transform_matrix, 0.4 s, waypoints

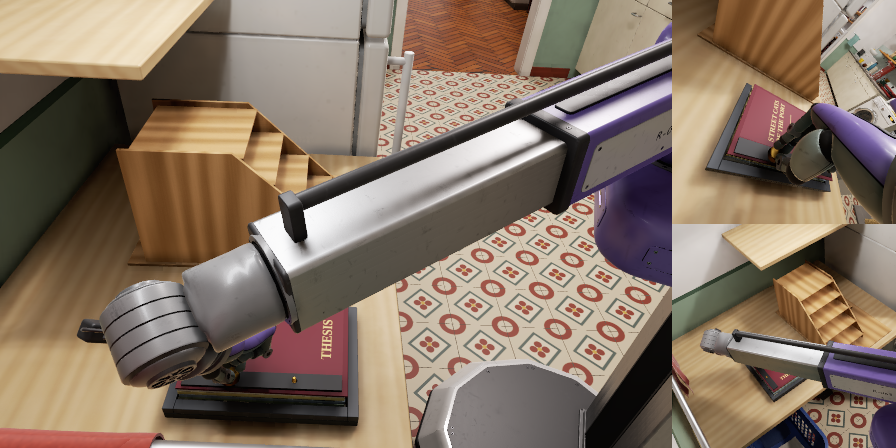R 528 493 68, 0 0 -100, 8 -100 0, 3, tips 11 38 120, 23 55 121, 6 58 122, -8 29 65, -17 31 57. Base. Camera 288 774 576, 29 -73 -62, -92 -40 4
matrix: 0.997 0.082 0.005 0.528 0.082 -0.997 0.004 0.493 0.005 -0.004 -1.000 0.068; gripper: 0.003; thumb: 0.011 0.038 0.120; index: 0.023 0.055 0.121; middle: 0.006 0.058 0.122; ring: -0.008 0.029 0.065; little: -0.017 0.031 0.057
base: 0.000 0.000 0.000

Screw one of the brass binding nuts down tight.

matrix: 0.998 0.068 -0.001 0.529 0.068 -0.998 0.002 0.494 -0.001 -0.002 -1.000 0.067; gripper: 0.001; thumb: 0.016 0.044 0.117; index: 0.023 0.057 0.121; middle: 0.006 0.056 0.120; ring: -0.008 0.029 0.066; little: -0.017 0.031 0.059
base: 0.001 0.000 0.000
